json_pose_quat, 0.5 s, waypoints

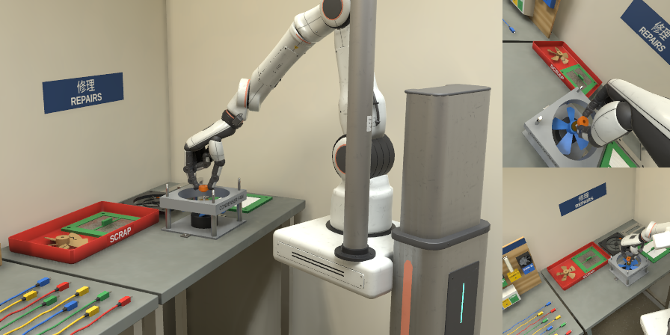R 552 121 130, 1 -1 -100, 76 65 0, 8, tips 21 47 176, 22 90 178, 9 63 89, -15 60 80, -31 59 73. Base. Camera -953 1188 605, 75 -62 -23, -64 -77 0
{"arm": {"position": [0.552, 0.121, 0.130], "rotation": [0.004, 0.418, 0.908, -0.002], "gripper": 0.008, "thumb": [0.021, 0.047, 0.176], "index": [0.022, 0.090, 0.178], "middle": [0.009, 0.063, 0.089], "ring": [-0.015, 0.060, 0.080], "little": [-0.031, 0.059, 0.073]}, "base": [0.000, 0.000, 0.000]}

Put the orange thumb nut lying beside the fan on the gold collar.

{"arm": {"position": [0.552, 0.121, 0.120], "rotation": [0.002, 0.416, 0.909, 0.003], "gripper": 0.000, "thumb": [0.023, 0.066, 0.171], "index": [0.025, 0.071, 0.172], "middle": [0.009, 0.062, 0.090], "ring": [-0.015, 0.061, 0.079], "little": [-0.030, 0.059, 0.073]}}
